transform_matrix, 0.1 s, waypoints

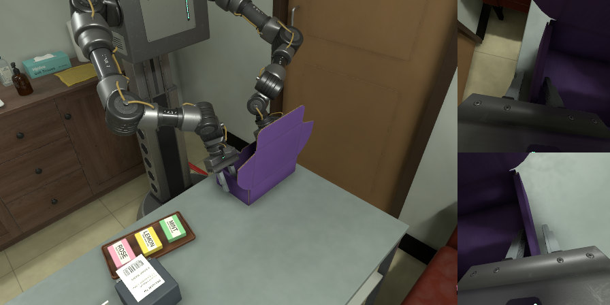R 553 -125 818, 47 -4 -88, -3 -100 4, 35. L 556 119 819, 47 4 -88, 1 -100 -3, 40. Base. Camera 1193 -676 1609, -60 52 -61, 68 73 -5
right matrix: 0.882 -0.025 0.471 0.553 -0.005 -0.999 -0.045 -0.125 0.472 0.037 -0.881 0.818; gripper: 0.035
left matrix: 0.882 0.013 0.472 0.556 -0.005 -0.999 0.037 0.119 0.472 -0.035 -0.881 0.819; gripper: 0.040
base: 0.000 0.000 0.000

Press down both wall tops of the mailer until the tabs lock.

right matrix: 0.882 -0.025 0.471 0.562 0.010 -0.997 -0.073 -0.127 0.471 0.069 -0.879 0.817; gripper: 0.013
left matrix: 0.881 0.047 0.470 0.559 0.011 -0.997 0.081 0.117 0.472 -0.066 -0.879 0.818; gripper: 0.013
base: 0.000 0.000 0.001
